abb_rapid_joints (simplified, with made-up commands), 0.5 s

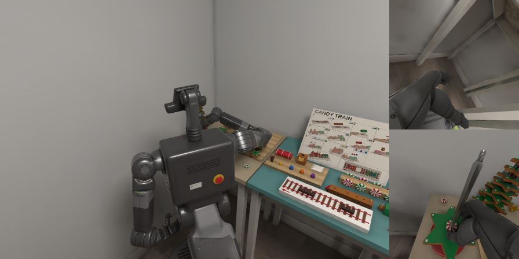R joints 53 52 -40 120 64 -71 50, 469 -148 927, -8 40 -91, 98 20 0, 15, tips 15 25 125, 15 66 126, 7 45 64, -10 42 58, -21 41 52. L joints -12 13 -29 61 127 -39 -47, 180 0 494, -18 -96 -23, -94 10 33, 96, tips 15 12 123, 21 -106 124, 4 -106 125, -13 -107 122, -28 -104 102. Torso joints 239. Base. Camera -709 231 1670, 83 -27 -49, -33 -94 -6
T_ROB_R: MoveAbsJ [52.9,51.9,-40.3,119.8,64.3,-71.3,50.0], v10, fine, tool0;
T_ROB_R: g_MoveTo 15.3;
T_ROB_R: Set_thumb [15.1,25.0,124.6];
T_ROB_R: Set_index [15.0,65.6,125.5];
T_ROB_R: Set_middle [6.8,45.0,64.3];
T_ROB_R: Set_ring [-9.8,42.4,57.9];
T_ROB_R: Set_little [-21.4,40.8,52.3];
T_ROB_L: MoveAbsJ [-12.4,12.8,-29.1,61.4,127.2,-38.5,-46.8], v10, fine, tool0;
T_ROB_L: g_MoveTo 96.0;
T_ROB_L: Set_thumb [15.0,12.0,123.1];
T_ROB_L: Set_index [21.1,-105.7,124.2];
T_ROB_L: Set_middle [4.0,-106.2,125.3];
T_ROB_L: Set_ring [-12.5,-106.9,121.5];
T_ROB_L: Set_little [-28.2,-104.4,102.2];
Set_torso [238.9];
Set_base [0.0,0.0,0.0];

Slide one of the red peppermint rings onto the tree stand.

T_ROB_R: MoveAbsJ [55.2,52.2,-39.2,119.6,66.8,-73.4,49.8], v40, fine, tool0;
T_ROB_R: g_MoveTo 24.0;
T_ROB_R: Set_thumb [14.9,18.2,124.7];
T_ROB_R: Set_index [15.0,73.1,125.6];
T_ROB_R: Set_middle [6.8,45.0,65.4];
T_ROB_R: Set_ring [-9.8,42.3,58.3];
T_ROB_R: Set_little [-21.4,40.8,53.2];
